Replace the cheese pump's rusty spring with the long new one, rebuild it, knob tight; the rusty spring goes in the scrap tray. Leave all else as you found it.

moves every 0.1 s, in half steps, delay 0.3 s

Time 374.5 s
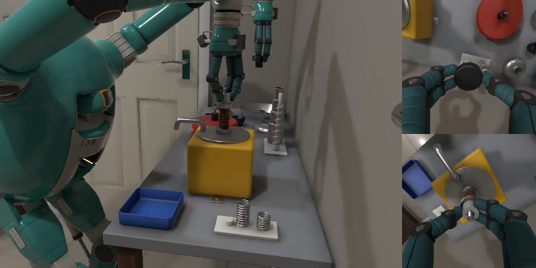C518 R515531434500600500564500577013t500484645i512514646m488515647e462484382 L544516491500600500498500600034t500526645i512475646m488475646e493468546

R499442504
R491450523500502500500
R483470549e501476532
R476498574500502500500e505482538
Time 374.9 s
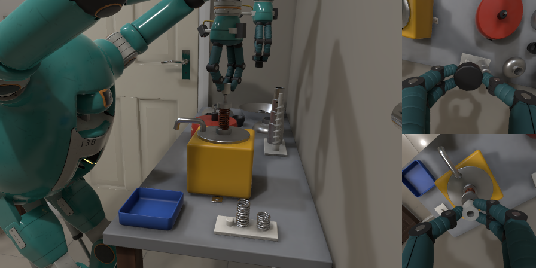C518 R514522434500600500564500577013t500484645i512514646m488515647e461480384 L544516491500600500498500600034t500526645i512475646m488475646e493468546

R470520589500504500500
R465532596500504500500
R467538596500504500500
R470550587500504500500
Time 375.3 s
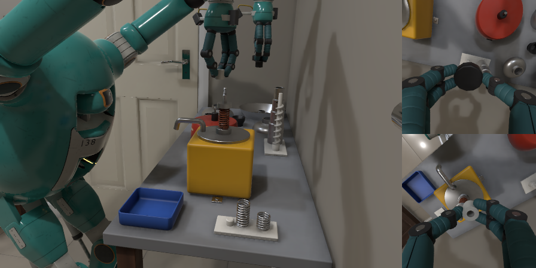C518 R509521448500600500566500575013t500484645i512514646m488515647e463477392 L544516492500600500498500600034t500526645i512475646m488475646e493467546

R472564577502504500500e518516540
R480582555502504500500e518524526
R487596534e518532516
R494604515500502500500
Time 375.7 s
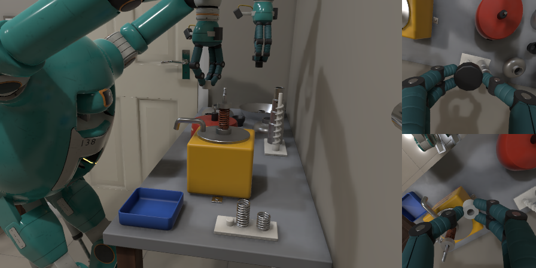C518 R503531467500600500568500573013t500485645i512514646m488514646e467479402 L544516492500600500498500600034t500526645i512475646m488475646e493467546

R499606504500504500500
R500604500
R498604500502502500500
R498602500e514546500
